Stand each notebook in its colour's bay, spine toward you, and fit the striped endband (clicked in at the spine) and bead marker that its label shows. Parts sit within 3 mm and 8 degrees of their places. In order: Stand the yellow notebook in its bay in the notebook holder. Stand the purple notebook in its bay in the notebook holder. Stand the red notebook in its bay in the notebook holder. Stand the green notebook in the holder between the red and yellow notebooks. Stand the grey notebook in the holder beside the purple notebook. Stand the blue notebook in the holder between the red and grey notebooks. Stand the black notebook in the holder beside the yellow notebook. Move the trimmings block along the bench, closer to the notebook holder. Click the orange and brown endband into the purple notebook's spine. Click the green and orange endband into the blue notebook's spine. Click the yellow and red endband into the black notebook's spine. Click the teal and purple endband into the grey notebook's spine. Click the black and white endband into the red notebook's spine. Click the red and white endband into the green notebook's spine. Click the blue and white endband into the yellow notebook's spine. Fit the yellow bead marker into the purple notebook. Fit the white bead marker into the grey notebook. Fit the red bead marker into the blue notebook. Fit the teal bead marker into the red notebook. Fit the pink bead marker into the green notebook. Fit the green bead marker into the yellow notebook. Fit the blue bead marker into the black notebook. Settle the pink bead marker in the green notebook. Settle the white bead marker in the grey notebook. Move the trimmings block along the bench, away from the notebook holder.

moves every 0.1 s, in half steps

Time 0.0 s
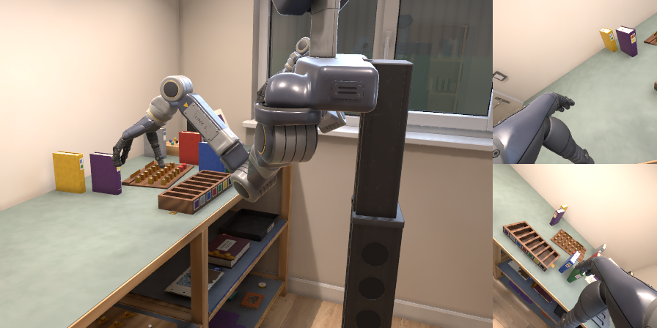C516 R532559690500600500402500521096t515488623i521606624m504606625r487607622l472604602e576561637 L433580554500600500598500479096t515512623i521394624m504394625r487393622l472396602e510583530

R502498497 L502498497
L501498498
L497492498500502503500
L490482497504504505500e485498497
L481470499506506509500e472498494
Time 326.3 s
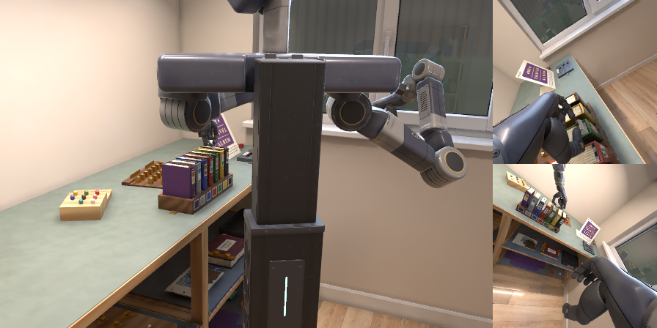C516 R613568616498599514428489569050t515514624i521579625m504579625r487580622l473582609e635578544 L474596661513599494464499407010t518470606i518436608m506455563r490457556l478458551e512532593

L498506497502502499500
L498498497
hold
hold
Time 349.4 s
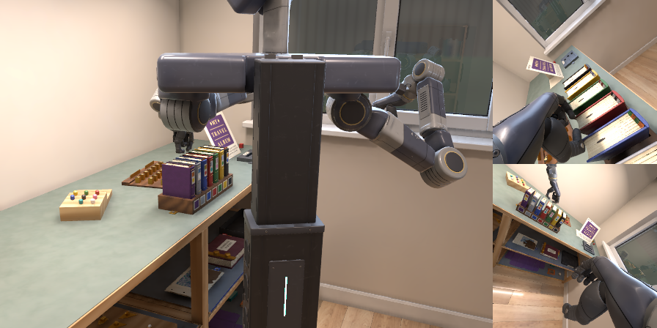C516 R613568616498599514428489569050t515514624i521579625m504579625r487580622l473582609e635578544 L447600656500600500461500408009t518470606i518436608m506456575r490460566l479461559e499533601

L401500456500502500500e428506530
L403498455e423504527
L403500455500502500500e418504523
L403500455
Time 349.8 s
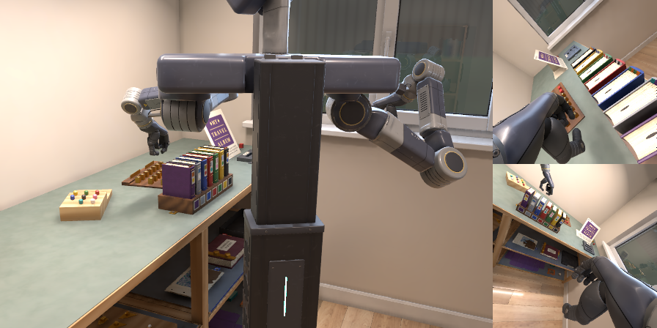C516 R613568616498599514428489569050t515514624i521579625m504579625r487580622l473582609e635578544 L425600647500600500459500409009t518470606i518436608m506456575r490460566l479461559e483534607

L403500455499502498500
L404500456499502498500e407512508
L401500456500502500500e407506501
L401500456501502502500e402506495
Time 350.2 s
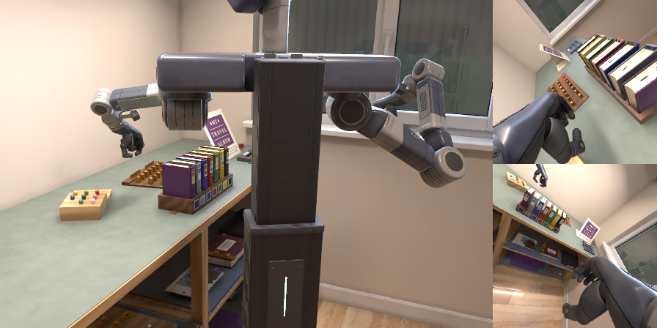C516 R613568616498599514428489569050t515514624i521579625m504579625r487580622l473582609e635578544 L404600638500600500458500409009t518470606i518436608m506456575r490460566l479461559e463536609

L403500455500502500500e402508488
L404498456500502500500e404510481
L404502456e404514474
L404504456501502502500e404514466
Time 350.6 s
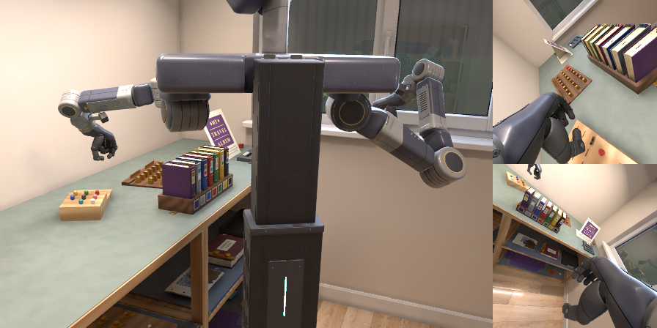C516 R613568616498599514428489569050t515514624i521579625m504579625r487580622l473582609e635578544 L383601628500600500457500410009t518470606i518436608m506456575r490460566l479461559e441538605

L407514457e406516460
L416538460500502500500e413530452
L429560468e423538449
L453578480
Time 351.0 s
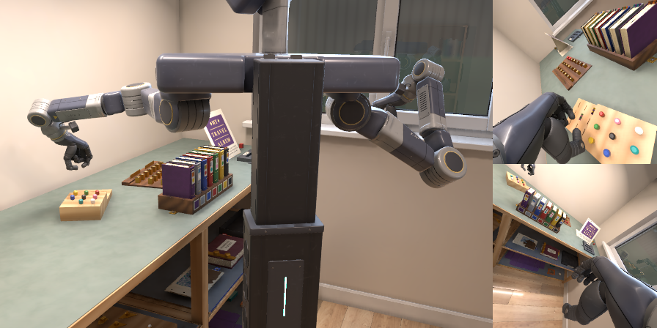C516 R612568616498599514428489569050t515514624i521579625m504579625r487580622l473582609e635578544 L364608620501600499455500411009t518470606i518436608m506456575r490460566l479461559e422544594

L476584488
L491570494501500502500
L499546498
L502522499
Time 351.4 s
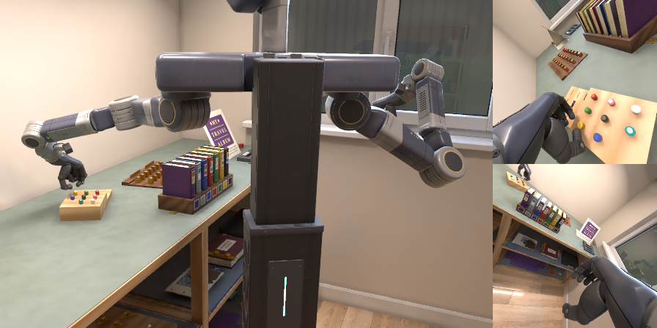C516 R612568616498599514428489569050t515514624i521579625m504579625r487580622l473582609e635578544 L360624619501600500455500411009t518470606i518436608m506456575r490460566l479461559e417553589

hold
hold
hold
hold
L502498499
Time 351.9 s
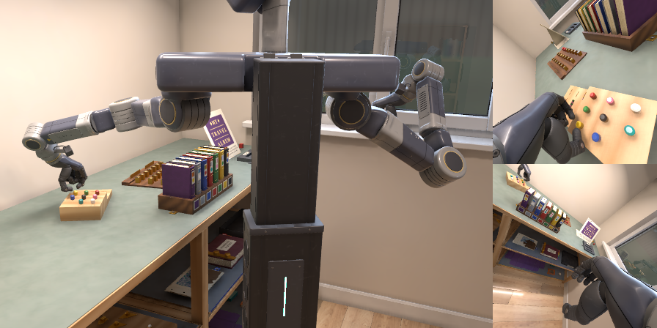C516 R612568616498599514428489569050t515514624i521579625m504579625r487580622l473582609e635578544 L361624619500600500455500411009t518470606i518436608m506456575r490460566l479461559e417553589

L503498498
hold
L502498499
L502498499
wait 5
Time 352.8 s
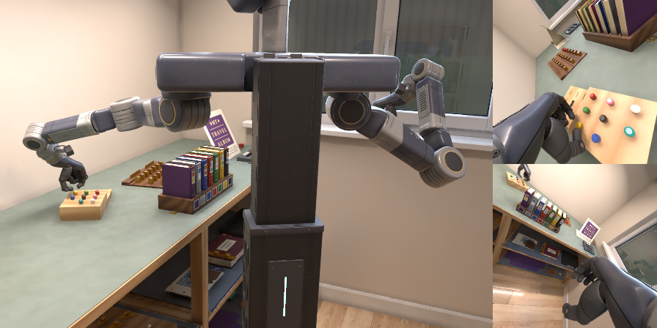C516 R612568616498599514428489569050t515514624i521579625m504579625r487580622l473582609e635578544 L361624619500600500455500411009t518470606i518436608m506456575r490460566l479461559e418553589

L499508498
L499516498
L499518498
L500516500
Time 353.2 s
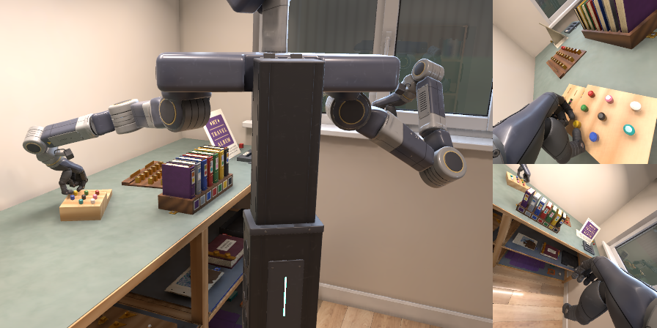C516 R612568616498599514428489569050t515514624i521579625m504579625r487580622l473582609e635578544 L361628619500600500455500411009t518470606i518436608m506456575r490460566l479461559e417555588

L502512499
L502506499
hold
hold
L500498497t500497500i501504500
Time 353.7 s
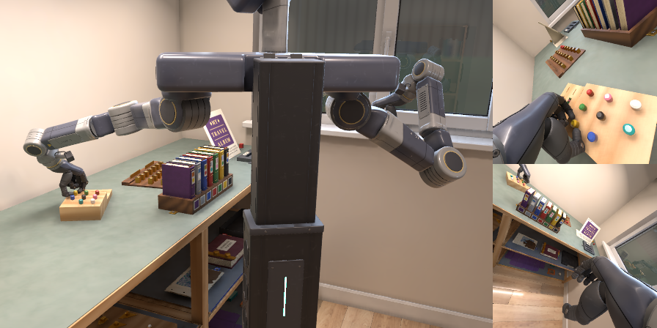C516 R612568616498599514428489569050t515514624i521579625m504579625r487580622l473582609e635578544 L361629619500600500455500411009t518470606i518436608m506456575r490460566l479461559e416556588

Lt500496500i501505500
Li501505500
Lt500497500i500505500
Lt499500500i500501500
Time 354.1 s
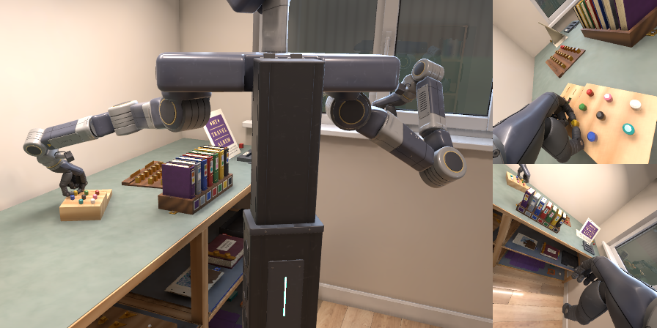C516 R612568616498599514428489569050t515514624i521579625m504579625r487580622l473582609e635578544 L361629619500600500455500411003t518467607i518441609m506456575r490460566l479461559e417556588

Lt500500499i500502498m500500499r500500499
Lt501498498i501504497m500500497r500500497l500500498
Lt501495497i501506497l501500497
Li501505498m500500497r500500497
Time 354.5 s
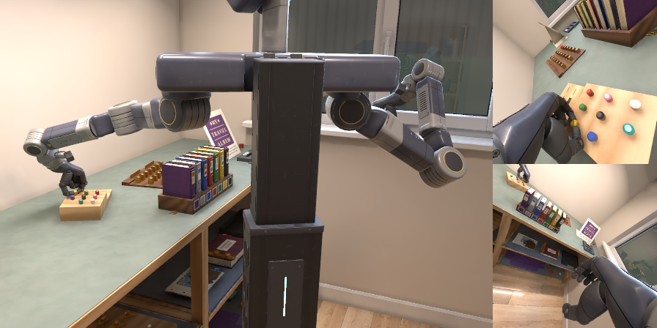C516 R612568616498599514428489569050t515514624i521579625m504579625r487580622l473582609e635578544 L361629619500600500455500411002t518466605i519442607m506456572r490460563l479461557e417556588

Lt500495498i501506498m500500497r500500497l501499497
Lt500495498m500500497r500500497
Lm500500497r500500497l500500498
Lm500500497r500500497l500500498
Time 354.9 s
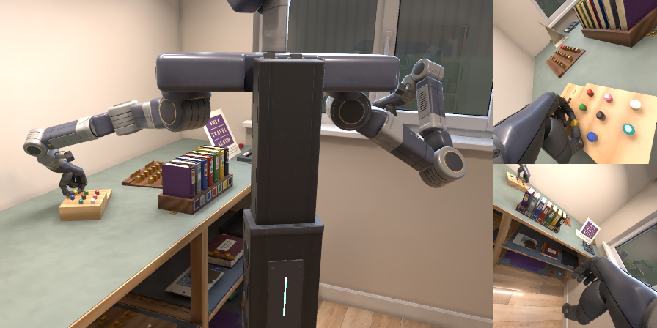C516 R612568616498599514428489569050t515514624i521579625m504579625r487580622l473582609e635578544 L361629619500600500455500411002t518466606i519442608m507456568r490460560l479461555e417556588

hold
L500496497m500500497r500499497l500499498
L500492497
L502486499i501507497m500500497l500499498
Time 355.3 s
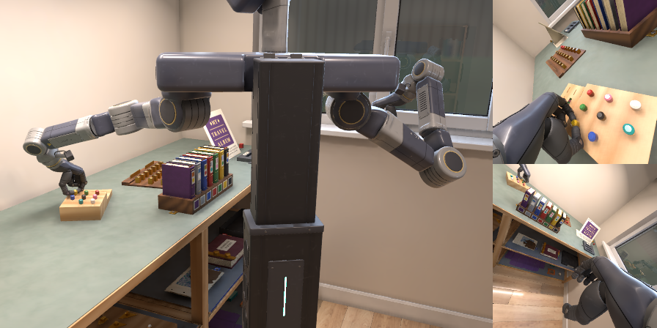C516 R612568616498599514428489569050t515514624i521579625m504579625r487580622l473582609e635578544 L361628619500600500455500411002t518466606i519442608m507456565r491459557l479460552e417556588

L502478499e503482508
L500460497500498500500m500499498r499499499l500499499
L500440497500494500500
L502418499500490500500
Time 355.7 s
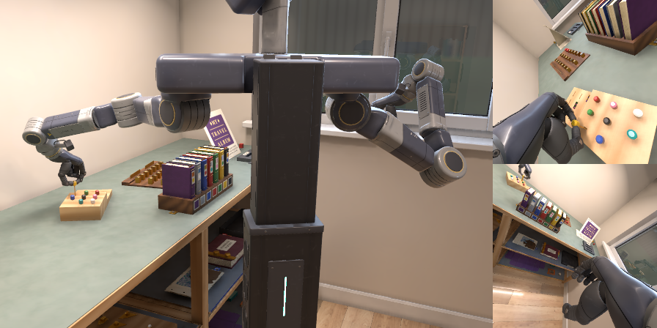C516 R612568616498599514428489569050t515514624i521579625m504579625r487580622l473582609e635578544 L361618619500600500458500409002t518466606i518442608m507455563r490458556l478459551e418550591

L504402499500486500500
L513396498500482500500e535438531
L528398497502480499500e545434531
L549408499502476499500e568444539
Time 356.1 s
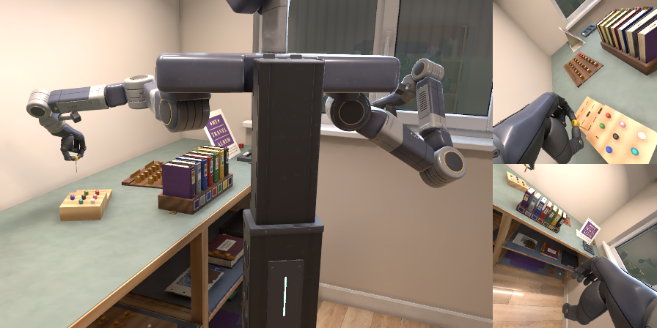C516 R612568616498599514428489569050t515514624i521579625m504579625r487580622l473582609e635578544 L365596619500600501471501404002t518466606i518442608m507455563r490458556l478459551e426538597

L568422502500470500500e591448543
L585442505500468500500
L598462502500466500500
L603480502500466500500e630480526
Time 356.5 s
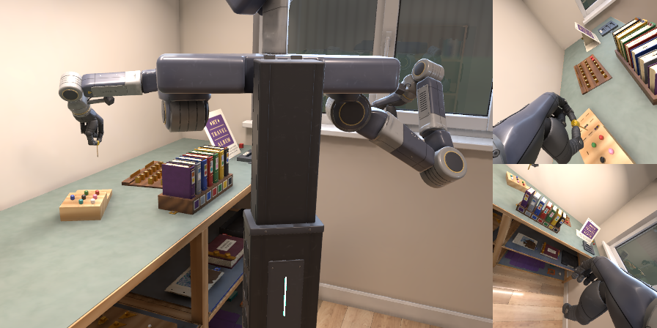C516 R613568616498599514428489569050t515514624i521579625m504579625r487580622l473582609e635578544 L384585620499600502496502400002t518466606i518442608m507455563r490458556l478459551e450529606

L606494502500468500500e633482512
L606500499500468500500e636492500
L604500500500468500500e641498486
L606500502500468500500e644500469
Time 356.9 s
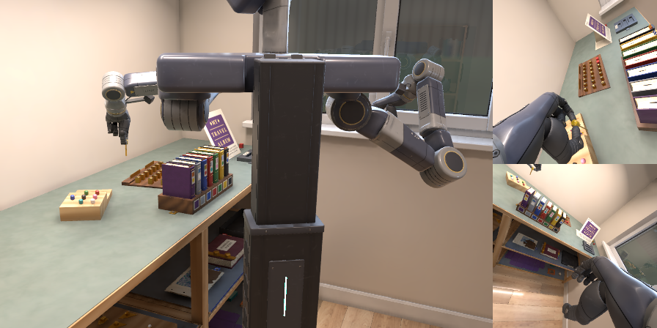C516 R613568616498599513428489569050t515514624i521579625m504579625r487580622l473582609e635578544 L407584621498600502521503402002t518466606i518442608m507455563r490458556l478459551e480526606

L607500504502470499500e646504453
L606500502502470499500e645508434
L604500503500470500500e642512413
L601500503500470500500e629516398
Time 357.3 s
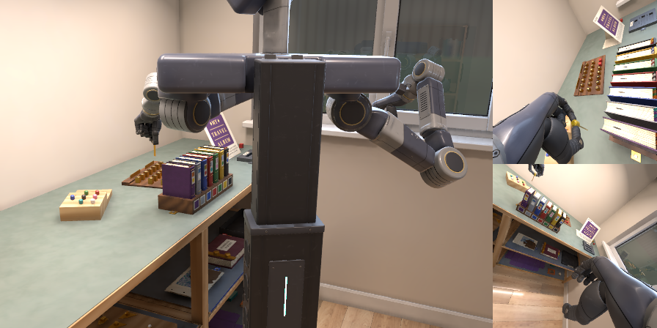C516 R613568616498599513428489569050t515514624i521579625m504579625r487580622l473582609e635578544 L431584622497600503543504410002t518466606i518442608m507455563r490458556l478459551e512528592

L594502503500472500500e611520391
L564510503500478500500e570520419
L533520501502486499500
L510516500
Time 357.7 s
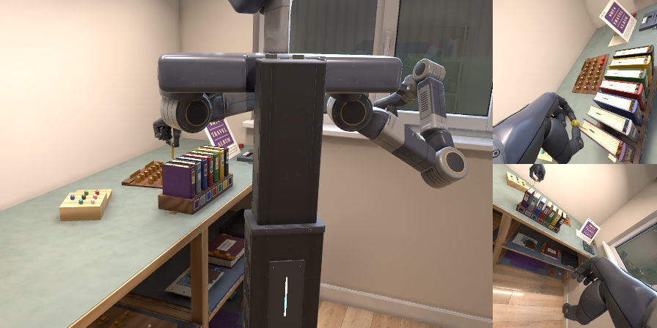C516 R613568616498599514428489569050t515514624i521579625m504579625r487580622l473582609e635578544 L443587623497600503555504417002t518466606i518442608m507455563r490458556l478459551e529532575

hold
L499500498
hold
L500500497500500500500
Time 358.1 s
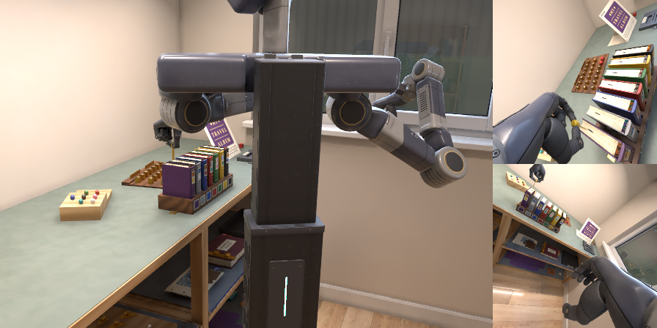C516 R613568616498599514428489569050t515514624i521579625m504579625r487580622l473582609e635578544 L443587623497600503555504417002t518466606i518442608m507455563r490458556l478459551e529532574

hold
hold
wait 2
L498498497
hold
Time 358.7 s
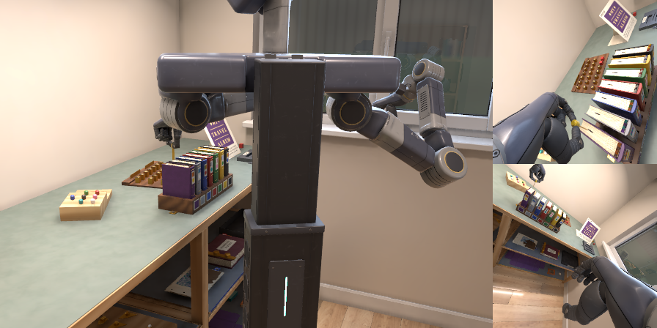C516 R613568616498599514428489569050t515514624i521579625m504579625r487580622l473582609e635578544 L443588623497600503555504417002t518466606i518442608m507455563r490458556l478459551e529532574

hold
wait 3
L498502497
hold
L496500498
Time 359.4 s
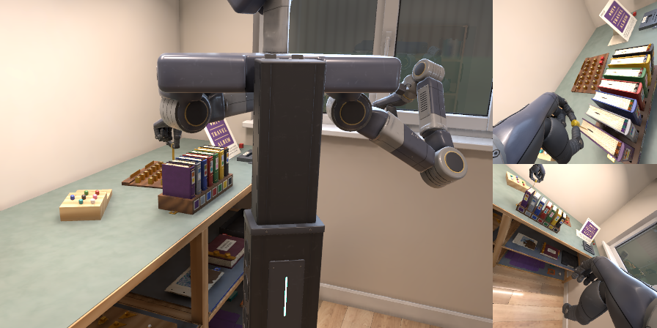C516 R613568616498599514428489569050t515514624i521579625m504579625r487580622l473582609e635578544 L443588623497600503555504417002t518466606i518442608m507455563r490458556l478459551e529533574

hold
hold
L498512497502500499500
L498522497503500498500
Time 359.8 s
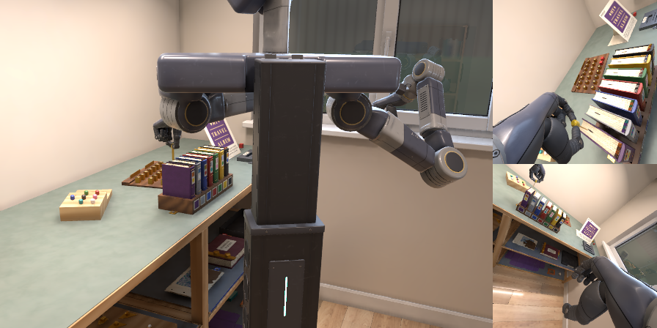C516 R613568616498599514428489569050t515514624i521579625m504579625r487580622l473582609e635578544 L443589623498600504555504417002t518466606i518442608m507455563r490458556l478459551e529533575

L498522497503500498500
L498516497t500496498i502507495r500499499
L498514497
L498512497
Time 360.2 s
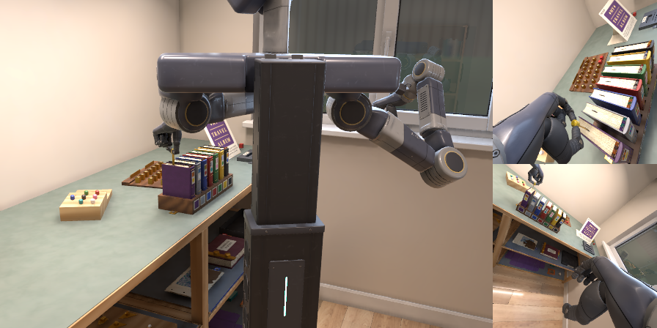C516 R613568616498599514428489569050t515514624i521579625m504579625r487580622l473582609e635578544 L443593623499600505555505417002t518466606i519442608m507455563r490458556l478458551e529536576

hold
L498502497
hold
hold
L499510498
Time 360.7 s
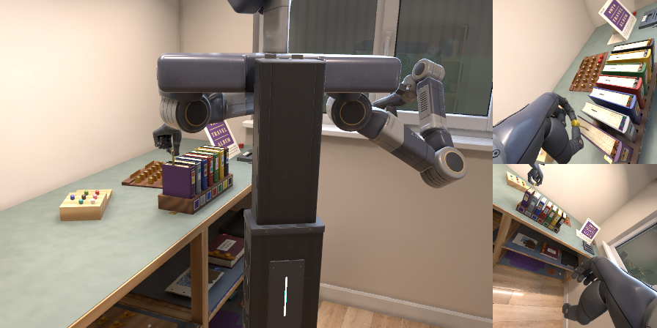C516 R613568616498599514428489569050t515514624i521579625m504579625r487580622l473582609e635578544 L443594623499600505555505417002t518466606i519442608m507455563r490457556l478458551e529537576

L499520498e498510501
L499524498e498514501
L498526497e501516502
L498524497e499518498
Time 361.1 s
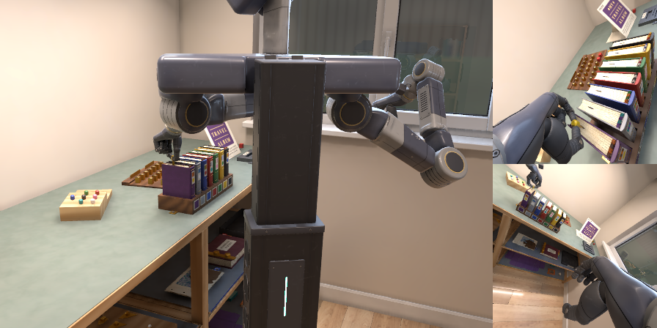C516 R613568616498599514428489569050t515514624i521579625m504579625r487580622l473582609e635578544 L443599623499600505555505417002t518466606i519442608m507455563r490457556l478458551e528540576

L498520497e500514500
L499512498e502508499
L499506498t500497499i500505497e502502499
Lt500499500i500502499
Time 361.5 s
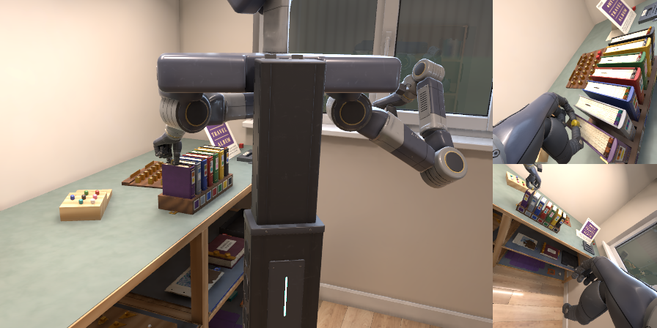C516 R613568616498599514428489569050t515514624i521579625m504579625r487580622l473582609e635578544 L443602623499600505555505417002t518466606i519442608m507455563r490457556l478458551e528542576

Lt500501500i500499500
Lt500502500i500498500
Lt500504501i500497500
hold
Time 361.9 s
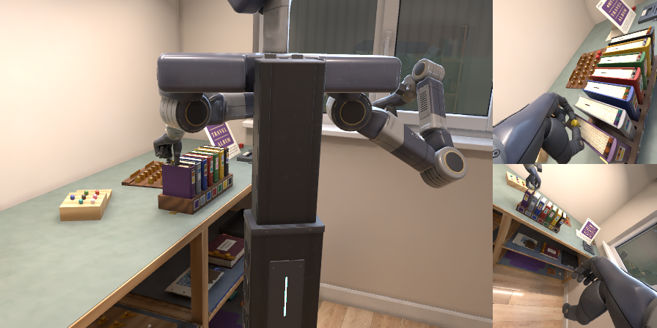C516 R613568616498599514428489569050t515514624i521579625m504579625r487580622l473582609e635578544 L443602623499600505555505417005t518468606i519440608m507455563r490457556l478458551e528542576

Lt500503500
hold
hold
hold
L489488495500508500500t500502500i500499500
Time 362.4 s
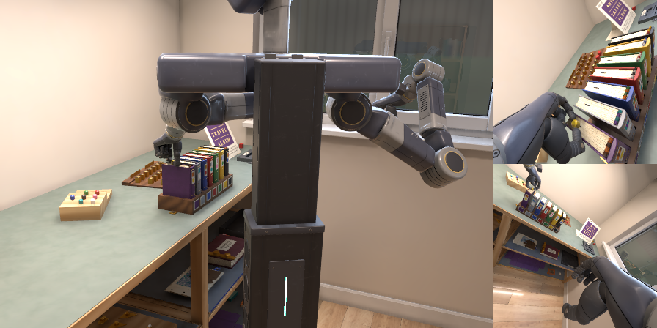C516 R613568616498599514428489569050t515514624i521579625m504579625r487580622l473582609e635578544 L443602623499600505555505417008t518470606i519438608m507455563r490457556l478458551e528542576

L477478489500516500500
L454492481500524500500t500500501i500498500m500501504r500500503l500500502
L431514474498532501500i499498500m500501506r500501503l500501503e415534587
L419524470497536500500m500500506r500502507l501502506e389538596
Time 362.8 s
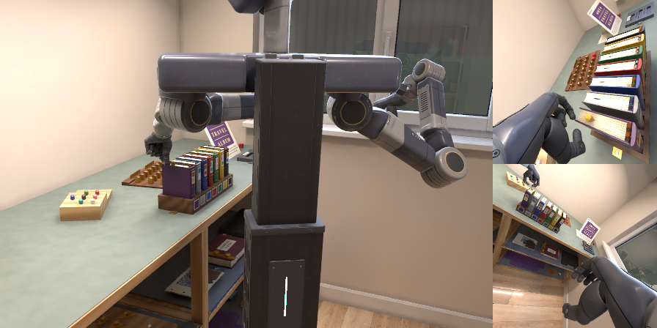C516 R613568616498599514428489569050t515514624i521579625m504579625r487580622l473582609e635578544 L434601620499600504540504408010t518471607i519437608m507456566r490458558l478459553e517546589

L419526470499536498500t500499500m500500506r500501504l501502505e374538585
L420524469500536500500m500500505l500500503e371536567
L419524467500536500500m500501504r500500502l500500502e365532552
L420524469500536500500l500500502
